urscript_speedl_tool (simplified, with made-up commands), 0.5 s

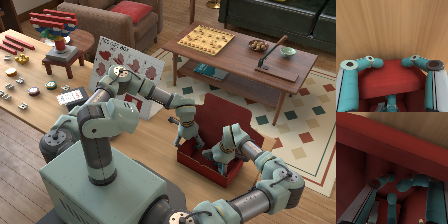R 206 1048 842, -14 96 24, -74 6 -66, 9, tips 0 0 146, 16 10 108, -16 10 109. L 99 1040 942, 13 99 8, 12 -10 99, 44, tips 0 31 135, 25 -14 135, -27 -16 134. Base. Camera 1806, 0 67 74, 100 0 0

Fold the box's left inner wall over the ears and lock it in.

right: speedl(in_tool([0.000, 0.000, 0.000, 0.00, 0.00, 0.00]), a=5)
right: rq_move(223)
right: set_thumb([0.000, 0.000, 0.000])
right: set_index([0.000, 0.000, 0.000])
right: set_middle([0.000, 0.000, 0.000])
left: speedl(in_tool([0.001, 0.000, 0.002, 0.00, 0.00, 0.00]), a=5)
left: rq_move(192)
left: set_thumb([0.000, -0.009, -0.005])
left: set_index([-0.010, 0.006, -0.010])
left: set_middle([0.012, 0.004, -0.009])
set_base([0.000, 0.000, 0.000])
